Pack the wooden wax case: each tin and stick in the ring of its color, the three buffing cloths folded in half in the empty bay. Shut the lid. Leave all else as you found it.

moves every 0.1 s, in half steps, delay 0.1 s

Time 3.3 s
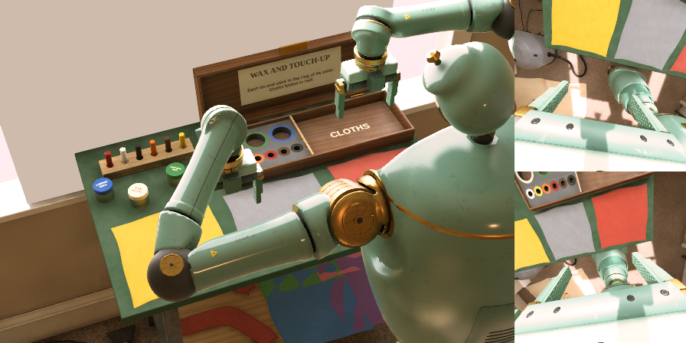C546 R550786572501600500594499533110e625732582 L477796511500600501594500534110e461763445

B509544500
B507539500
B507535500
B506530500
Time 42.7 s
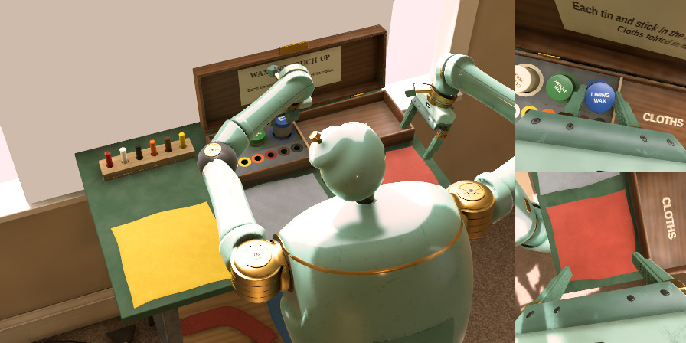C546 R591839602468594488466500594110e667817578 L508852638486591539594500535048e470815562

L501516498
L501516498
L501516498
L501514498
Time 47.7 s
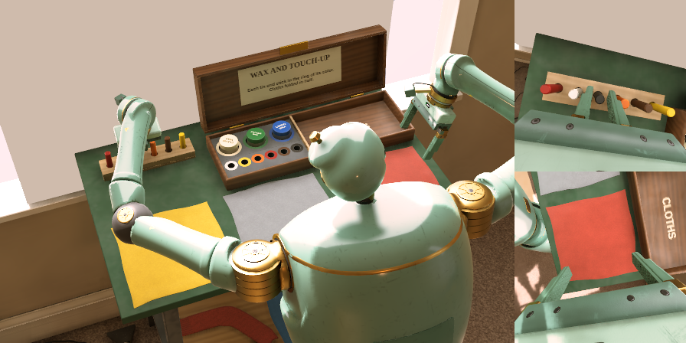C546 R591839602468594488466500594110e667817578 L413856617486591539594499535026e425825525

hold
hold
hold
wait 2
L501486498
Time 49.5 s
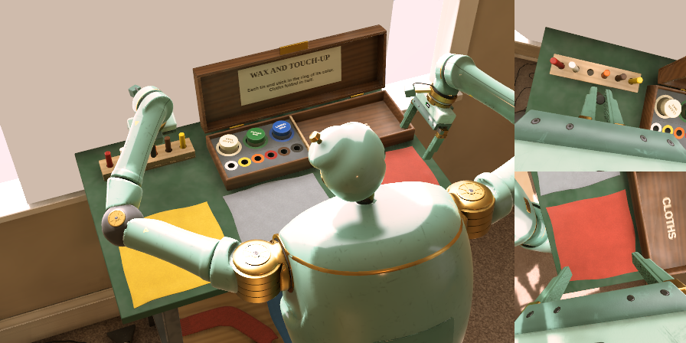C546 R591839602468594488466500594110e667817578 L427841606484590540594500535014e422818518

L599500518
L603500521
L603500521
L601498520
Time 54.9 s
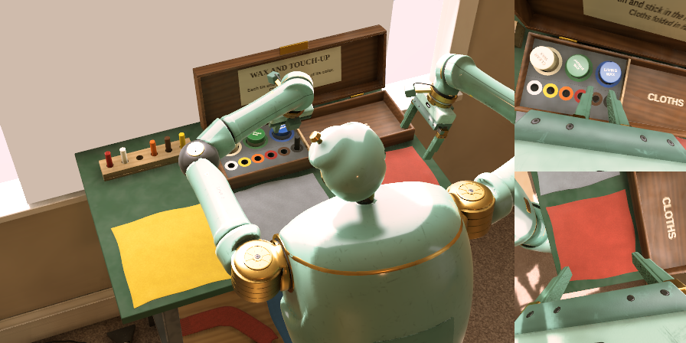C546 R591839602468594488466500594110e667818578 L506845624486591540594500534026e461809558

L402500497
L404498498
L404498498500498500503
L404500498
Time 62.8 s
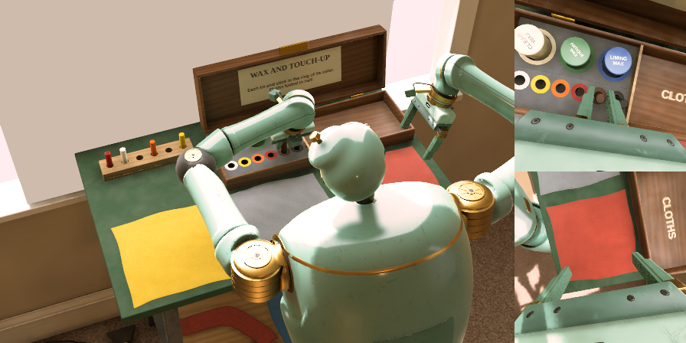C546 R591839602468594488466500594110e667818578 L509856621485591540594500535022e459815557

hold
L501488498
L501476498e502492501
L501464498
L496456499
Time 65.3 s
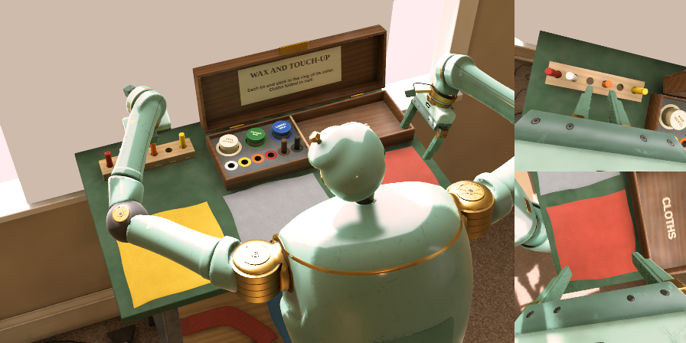C546 R591839602468594488466500594110e667818578 L418845612486591540594499535028e423820522

L408498491499498502496
L416498492502498501496
L435504492
L452514493
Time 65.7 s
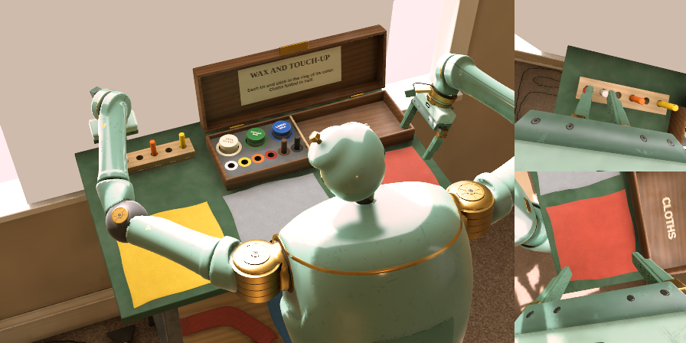C546 R591839602468594488466500594110e667818578 L399846610486591540594499535027e423820522

L475526498499500502500
L494532500
L500528500
L501524498
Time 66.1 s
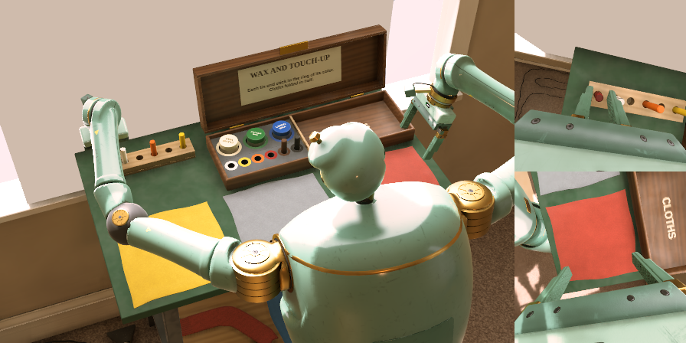C546 R591839602468594488466500594110e667818578 L394852609486591539594500535027e423822522

L501520498
L503516499
L503510499
L501502498
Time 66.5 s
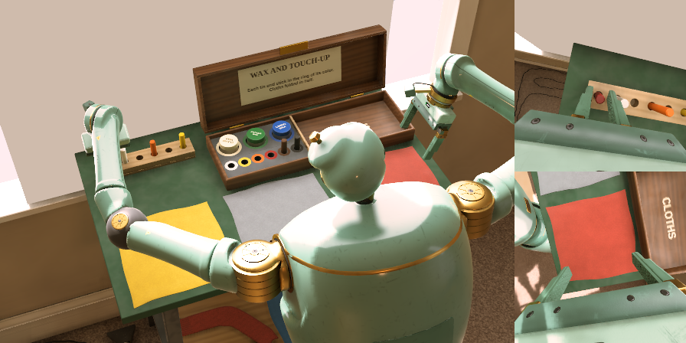C546 R591839602468594488466500594110e667818578 L394856609485591540594500535027e423824521

hold
L500498500500500500481
L500498500
hold
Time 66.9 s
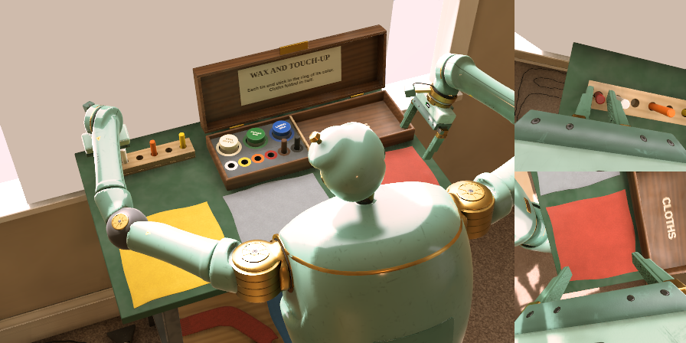C546 R591839602468594488466500594110e667818578 L394856610485591539594500535013e423825521

L501498498
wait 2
L501486498
L501474498
L500468500
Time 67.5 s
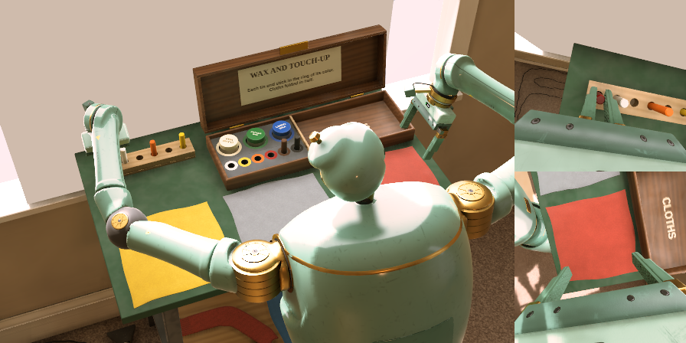C546 R591839602468594488466500594110e667818578 L394854609485591540594500535014e423824521

L500464500
L501456498
L504452495
L516458482
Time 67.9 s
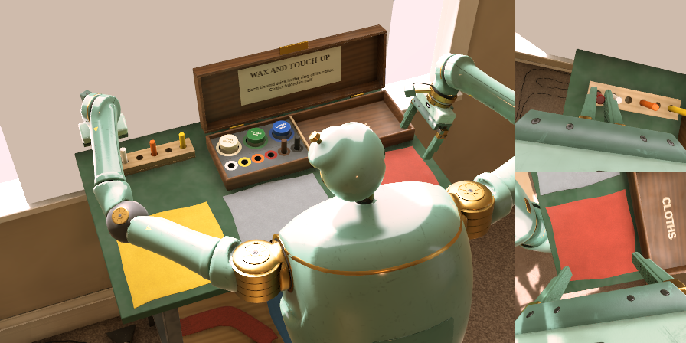C546 R591839602468594488466500594110e667818578 L394846609486591540594500535014e424821522

L531470468
L549484453
L565496448
L581500465
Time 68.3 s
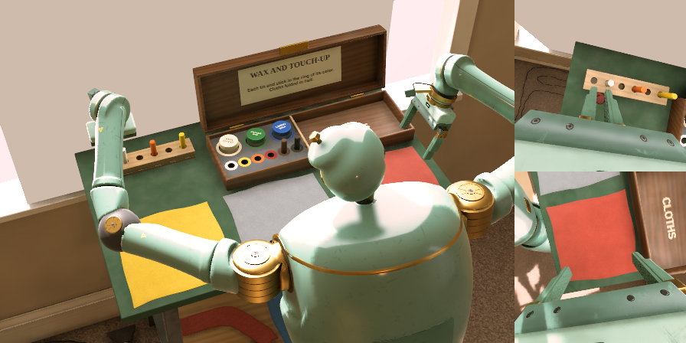C546 R591839602468594488466500594110e667818578 L402840602484590540594501535014e420819515

L592502488
L601502508
L603500519
L603500521
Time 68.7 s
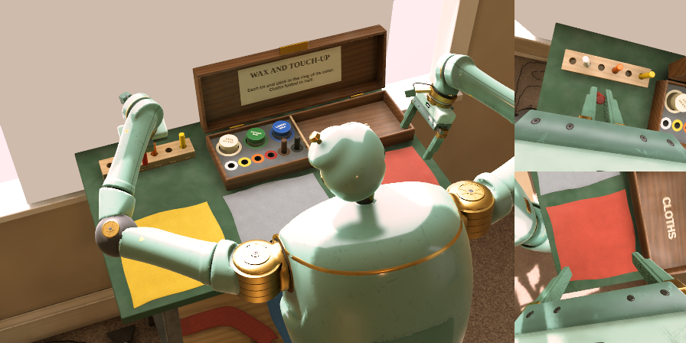C546 R591839602468594488466500594110e667818578 L422841600485591540594501535014e419819512

L604500521
L604500521
L604498523
L604498523
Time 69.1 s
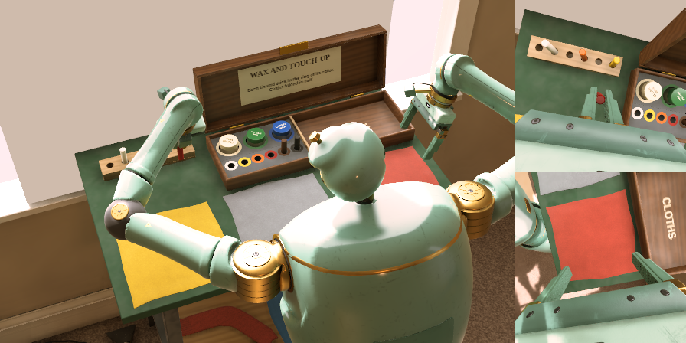C546 R591839602468594488466500594110e667818578 L445841605485591539594500535014e423817521

L602498523
L602498523
L603498521
L601498520
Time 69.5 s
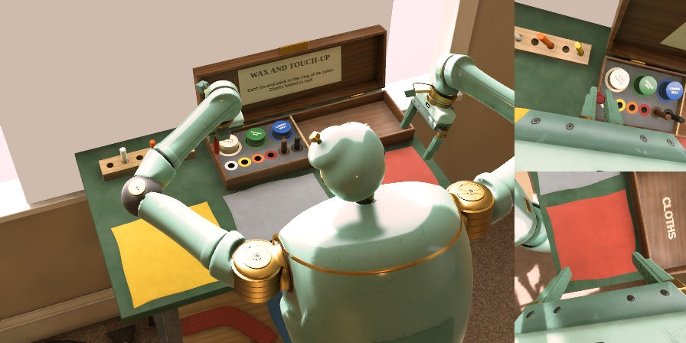C546 R591839602468594488466500594110e667818578 L468841610485591539594501535014e431813534

L598500522
L590498521
L583498517
L567500513503500499500
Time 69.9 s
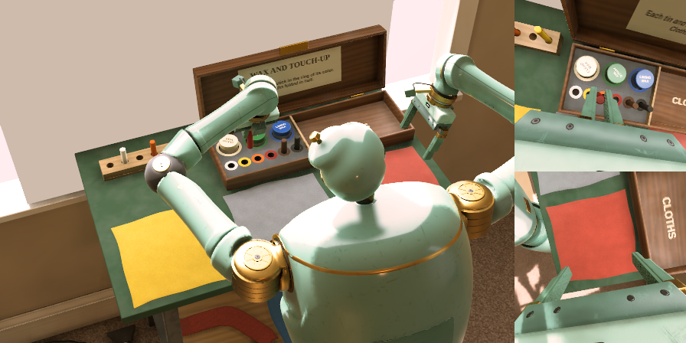C546 R591839602468594488466500594110e667818578 L489841615485591539594500535014e443808546

L553504511
L535508507
L522514503
L510522501
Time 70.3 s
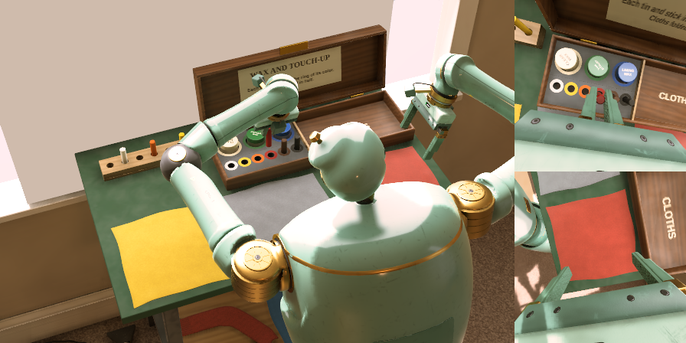C546 R591839602468594488466500594110e667818578 L499842617485591539594500535014e451807552

L504528499
L503526499
L501518498
L501510498
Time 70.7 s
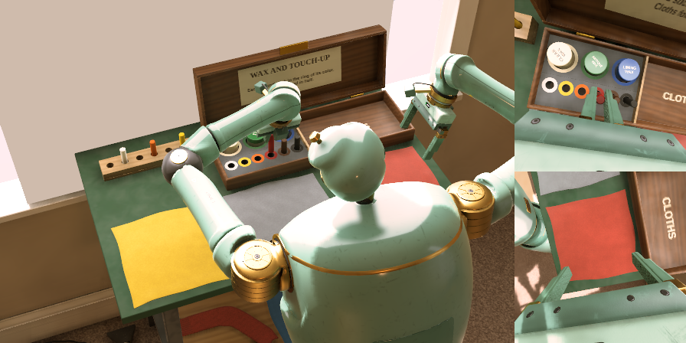C546 R591839602468594488466500594110e667818578 L500848618485591540594500535014e452810553

hold
hold
hold
L501504498
L499512497
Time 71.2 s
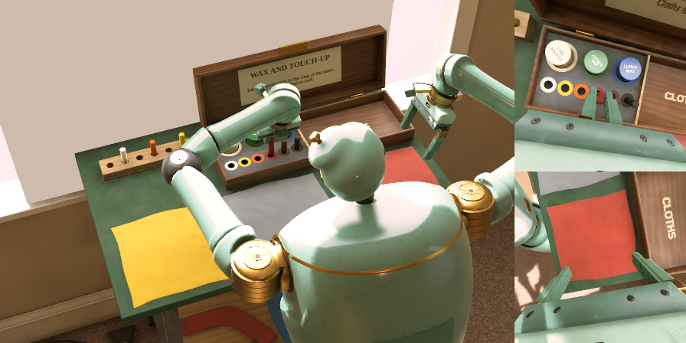C546 R591839602468594488466500594110e667818578 L500849618485591540594500535014e451811553

L498516499
L500516500
L501516498
L501516498
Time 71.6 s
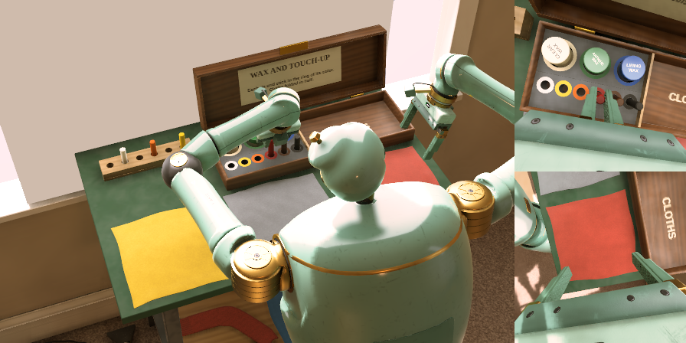C546 R591839602468594488466500594110e667818578 L500853618485591540594500535014e451813553

L501516498
L501512498
L501506498
hold
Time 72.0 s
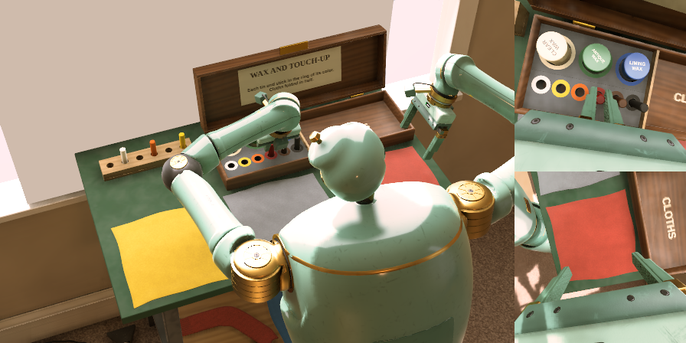C546 R591839602468594488466500594110e667818578 L500856618485591540594500535014e451815553

hold
hold
L500498500500500500514
L500498500500500500508
hold
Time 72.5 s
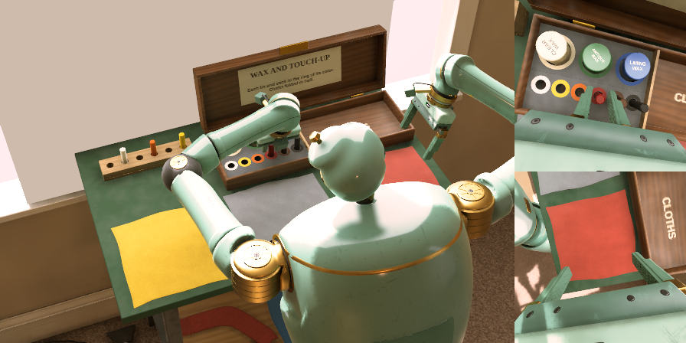C546 R591839602468594488466500594110e667818578 L500856618485591539594500535028e451816553

hold
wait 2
L499488497e500500500
L499474497
L501462498
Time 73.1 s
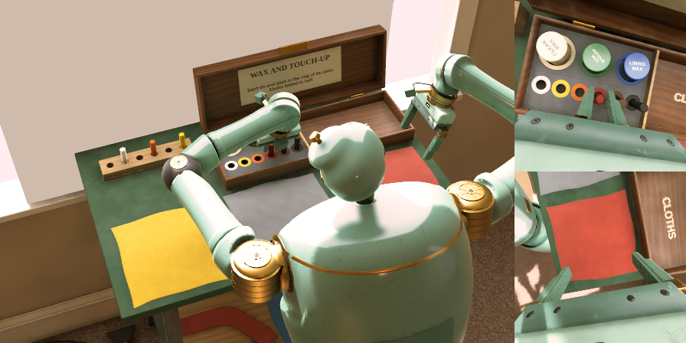C546 R591839602468594488466500594110e667818578 L500855618485591539594500535022e451816553

L496454499
L475460500
L451472501500500500504
L426486501
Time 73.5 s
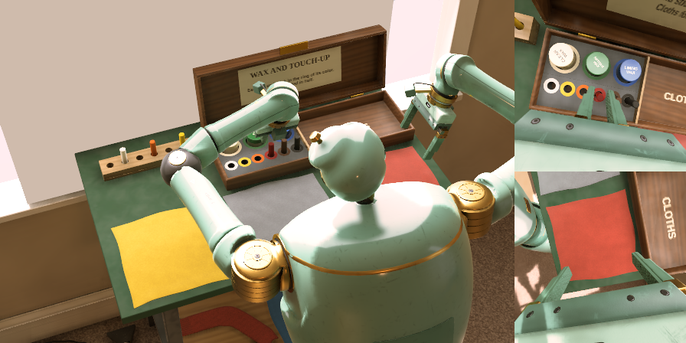C546 R591839602468594488466500594110e667818578 L498847618485591540594500535022e450811552

L409494502
L403498502
L401500501
L399500501e462524462
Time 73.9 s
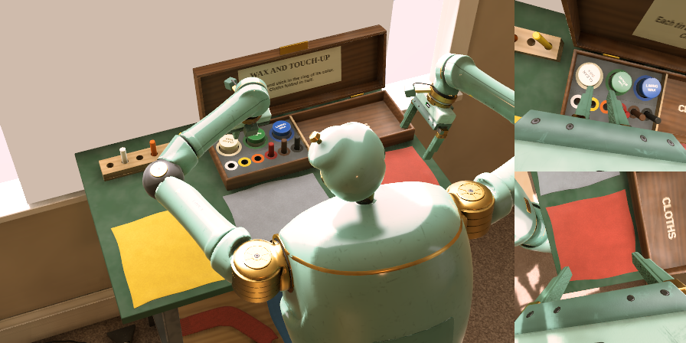C546 R591839602468594488466500594110e667818578 L479845618486591540594499535026e440813544

L401498501
L401498501
L403498502
L401498501
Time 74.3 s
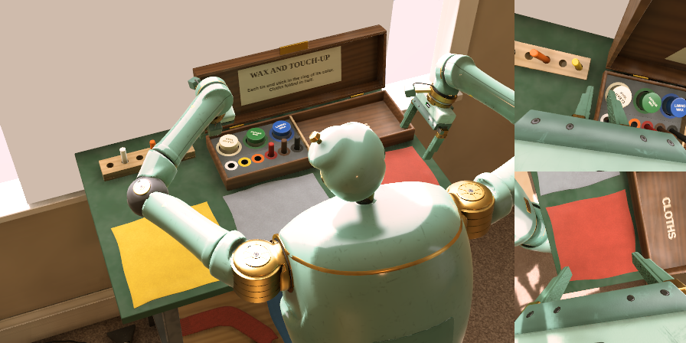C546 R591839602468594488466500594110e667818578 L457845619486591540594499535026e432817536

L401498501
L403500502
L411500502
L426504501
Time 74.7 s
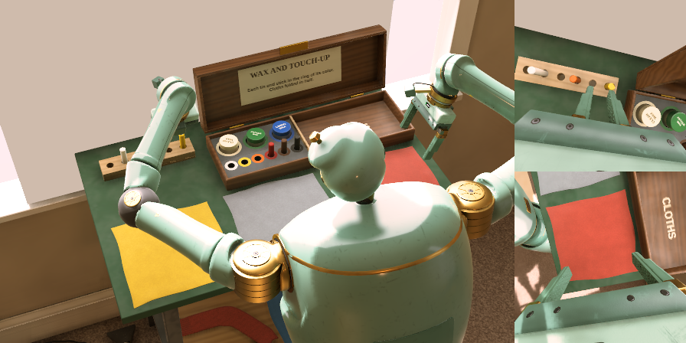C546 R591839602468594488466500594110e667818578 L435845620486591539594499535026e429819531

L446512499
L471524499
L490532499
L498532499
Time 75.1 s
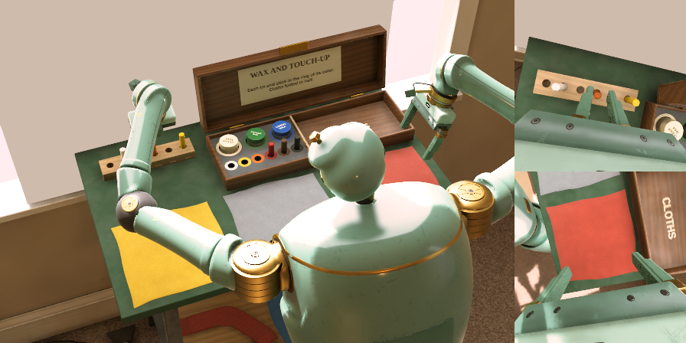C546 R591839602468594488466500594110e667818578 L422848620486591540594499535026e428821529

L502526501
L503522499
L503518499
L501510498
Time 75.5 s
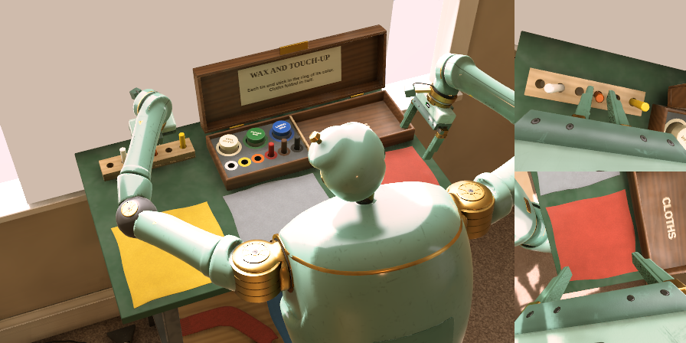C546 R591839602468594488466500594110e667818578 L422855620486591540594500535026e427824528

hold
hold
L500498500500500500482
hold
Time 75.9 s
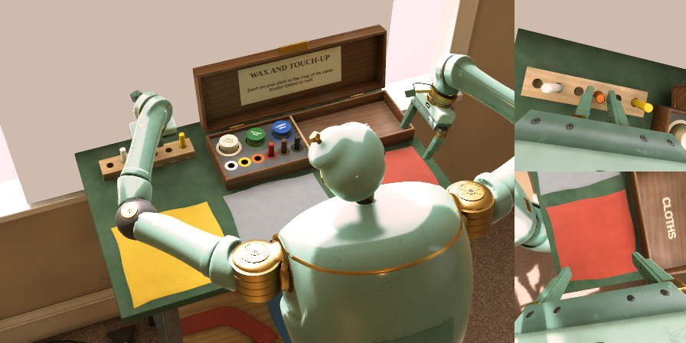C546 R591839602468594488466500594110e667818578 L422856620485591540594500535026e427825528

hold
hold
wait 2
L501488498
L501476498
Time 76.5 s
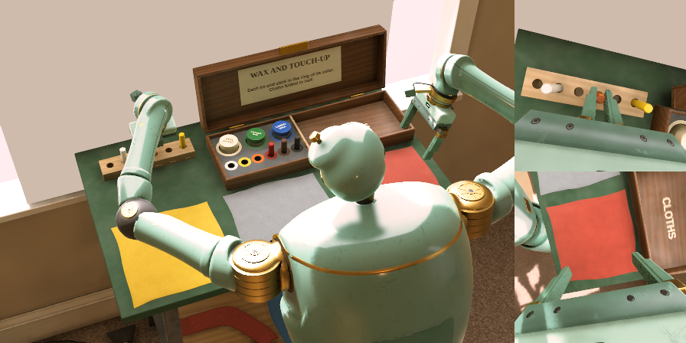C546 R591839602468594488466500594110e667818578 L422856620485591540594500535014e427825528

L501468498
L500464500
L500458500
L503452497499500502500
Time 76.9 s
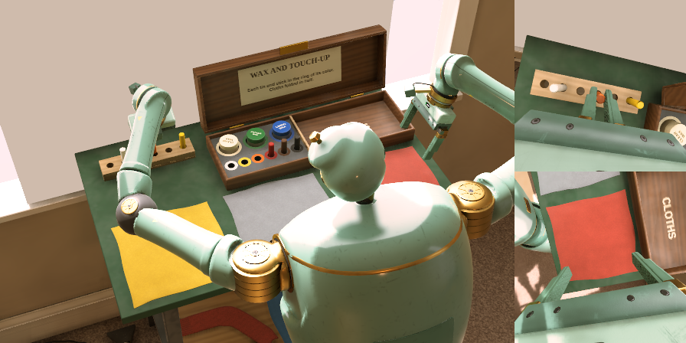C546 R591839602468594488466500594110e667818578 L422849620486591540594500535014e427822529

L514456483
L524466470
L542482455
L562494446
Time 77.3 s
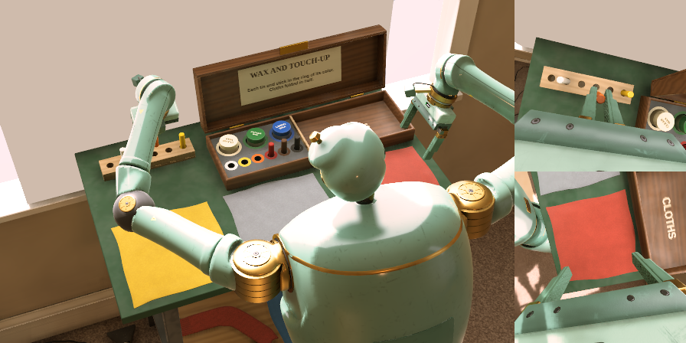C546 R591839602468594488466500594110e667818578 L426841616485590540594501535014e427818528

L577500458
L588500476499500497500
L596500496
L601500508
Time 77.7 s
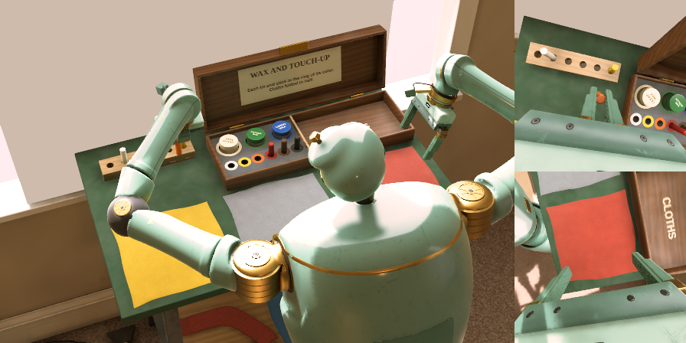C546 R591839602468594488466500594110e667818578 L443840608485590540594500535014e424817524

L603500513
L601500512
L602500510
L597498511
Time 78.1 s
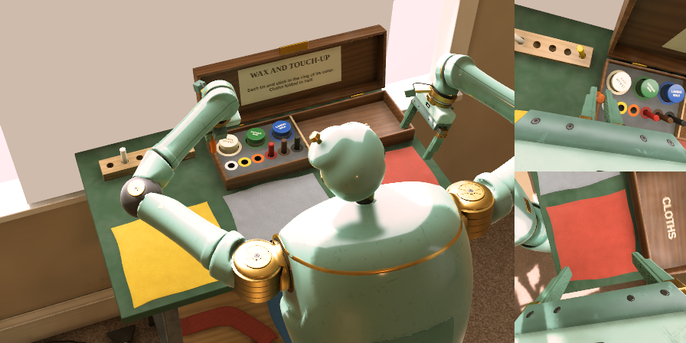C546 R591839602468594488466500594110e667818578 L466841611485591539594500535014e431813534

L589498510
L579498509
L565502507
L551504506
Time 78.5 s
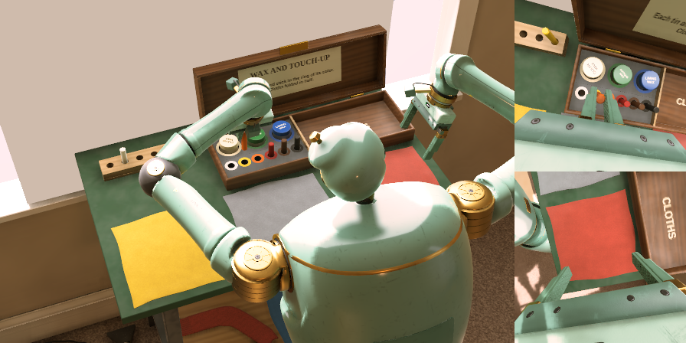C546 R591839602468594488466500594110e667818578 L485841613485591539594500535014e440809544

L533510502
L519516500
L511522499
L504526499
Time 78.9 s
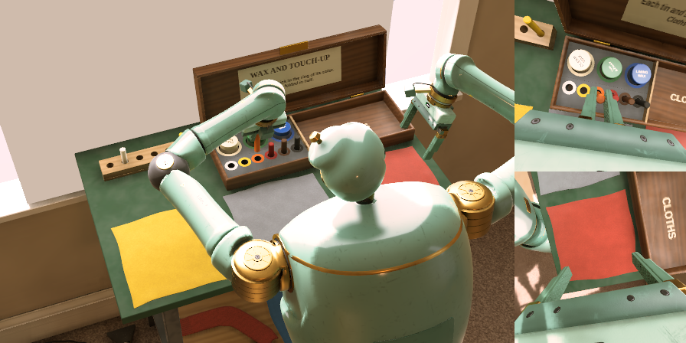C546 R591839602468594488466500594110e667818578 L492844614485591539594500535014e445808548

L500524500
L498518499
L499510497
L501502498
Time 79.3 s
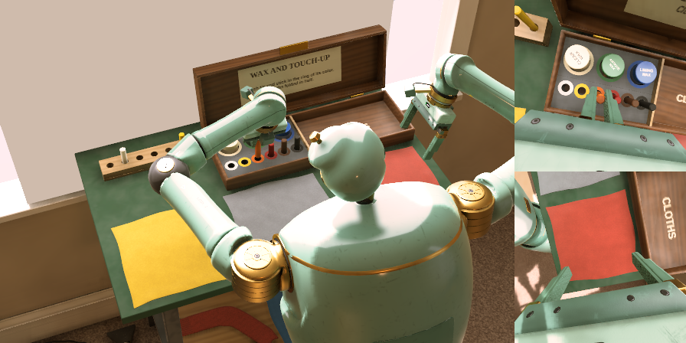C546 R591839602468594488466500594110e667818578 L492849614485591539594500535014e444812548

hold
hold
L500504500e500512500
L500512500
L498516499
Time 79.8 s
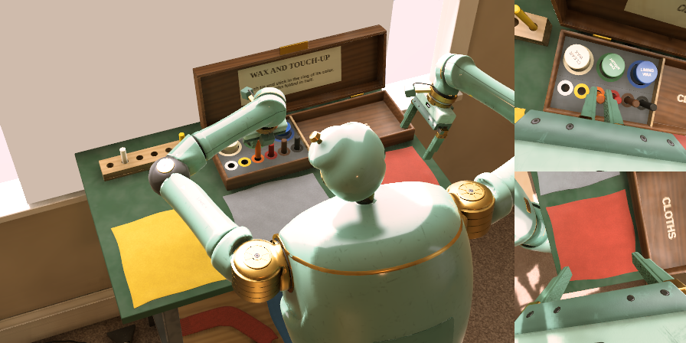C546 R591839602468594488466500594110e667817578 L492849614485591539594500535014e444813548

L501516498
L501516498
L501516498
L501514498
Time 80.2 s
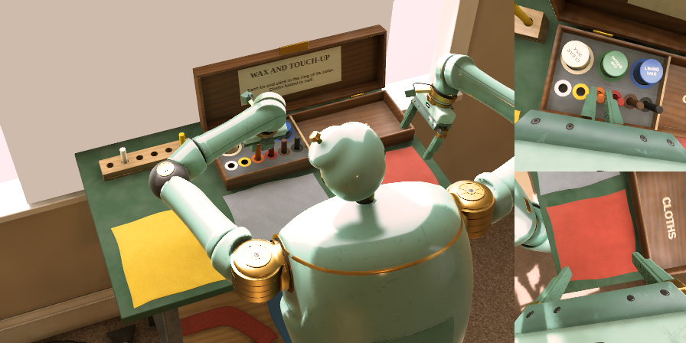C546 R591839602468594488466500594110e667817578 L492853614485591539594500535014e444816548

L500512500
hold
L501502498
hold
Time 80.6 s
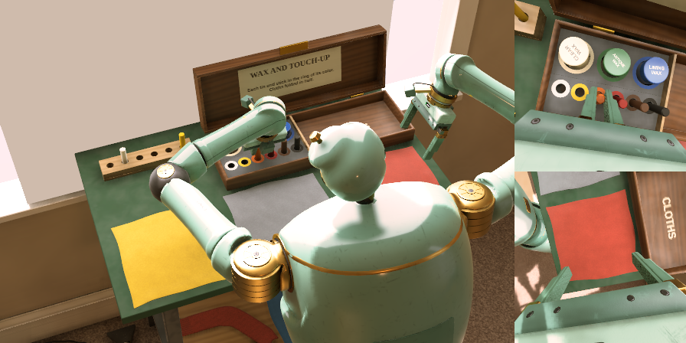C546 R591839602468594488466500594110e667817578 L491856614485591539594500535014e444818548

hold
L501498498500500500514
L501498498500500500508
hold
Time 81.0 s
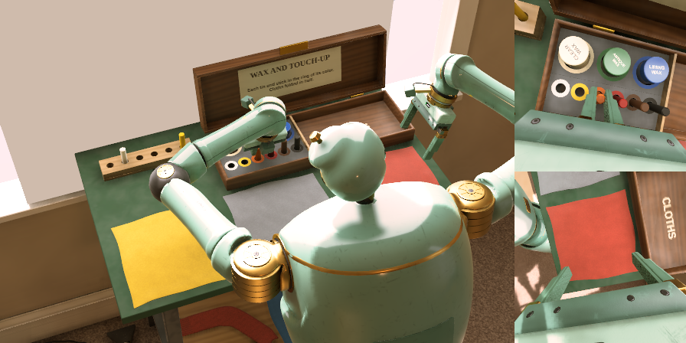C546 R591839602468594488466500594110e667817578 L492856614485591539594500535022e444818548

hold
hold
hold
L500488500
L500474500
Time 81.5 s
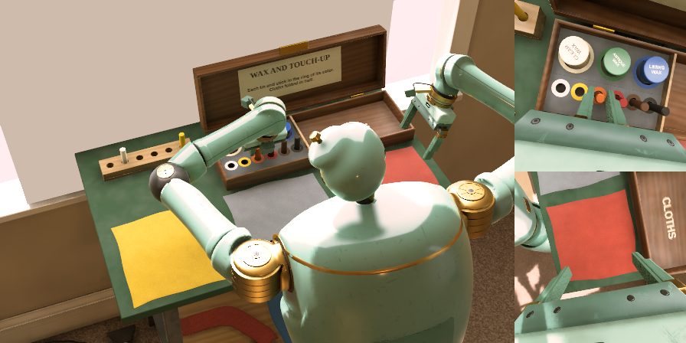C546 R591839602468594488466500594110e667817578 L492856614485591539594500535022e444817548

L499462497
L496456499
L480460504
L459470510500500500505
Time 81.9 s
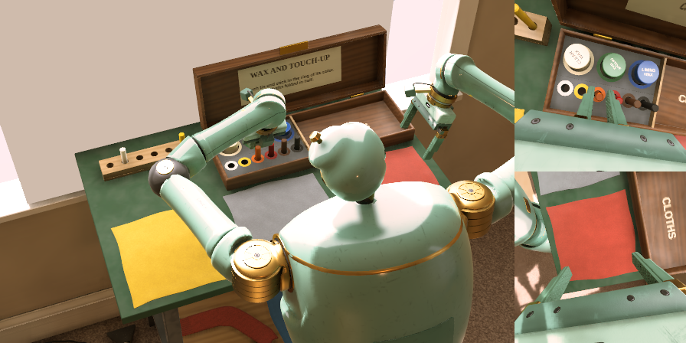C546 R591839602468594488466500594110e667817578 L491849614485591540594500535022e444813548

L434484516
L415494521
L408498523
L405498521
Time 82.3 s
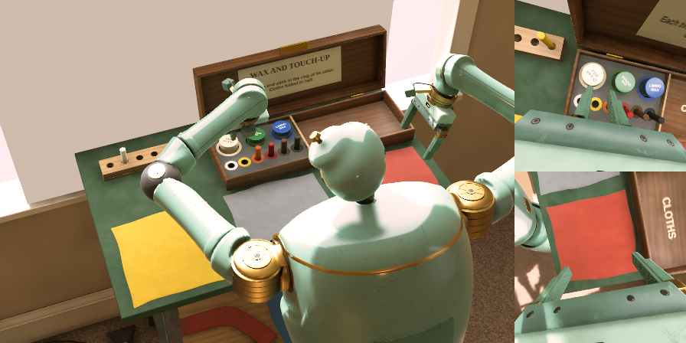C546 R591839602468594488466500594110e667817578 L478845618485591539594500535027e440813544

L407498520e481522481
L407498522
L410500523
L415500521
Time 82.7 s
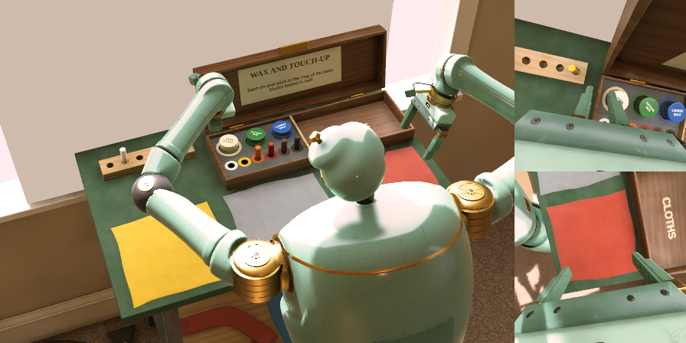C546 R591839602468594488466500594110e667817578 L457845623486591539594500535027e435817539

L434506514
L455516510
L477526505
L494532500
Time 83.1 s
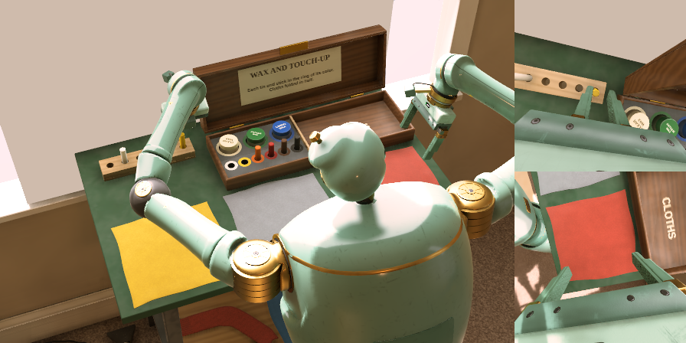C546 R591839602468594488466500594110e667817578 L442847627486591539594500535027e434819538

L501530498
L501526498
L501520498
L501516498
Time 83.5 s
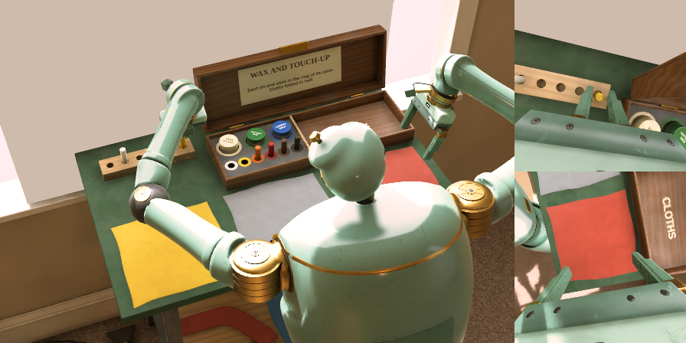C546 R591839602468594488466500594110e667817578 L441854627485591539594500535027e434823537

hold
L500502500
hold
L501498498500500500481
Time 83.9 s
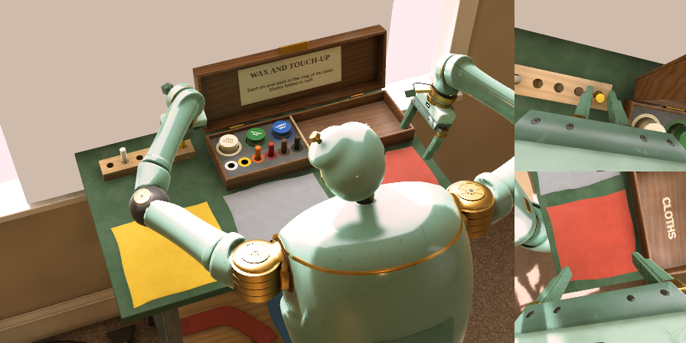C546 R591839602468594488466500594110e667817578 L441856627485591540594500535027e433824537

L501498498
hold
hold
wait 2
L500488500
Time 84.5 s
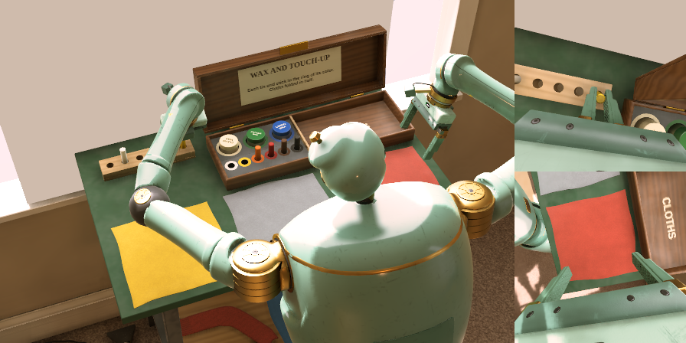C546 R591839602468594488466500594110e667817578 L441856627485591539594500535014e433824537

L500478500
L501470498
L501466498
L501460498
